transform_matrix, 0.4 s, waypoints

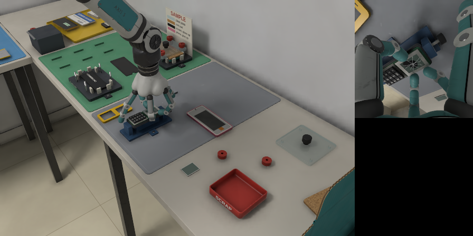R 548 357 46, 0 0 -100, 42 -91 0, 38, tips 0 -29 132, 99 -32 140, 14 22 133, -14 22 133, -95 -31 142. Camera 464 -504 706, 14 77 -62, 98 -21 -3
matrix: 0.907 0.421 0.001 0.548 0.421 -0.907 0.003 0.357 0.003 -0.002 -1.000 0.046; gripper: 0.038; thumb: 0.000 -0.029 0.132; index: 0.099 -0.032 0.140; middle: 0.014 0.022 0.133; ring: -0.014 0.022 0.133; little: -0.095 -0.031 0.142

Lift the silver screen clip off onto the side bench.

matrix: 0.907 0.420 0.035 0.547 0.421 -0.904 -0.080 0.359 -0.002 0.087 -0.996 0.046; gripper: 0.023; thumb: 0.000 -0.012 0.121; index: 0.092 -0.030 0.144; middle: 0.007 0.004 0.120; ring: -0.007 0.004 0.122; little: -0.091 -0.029 0.145
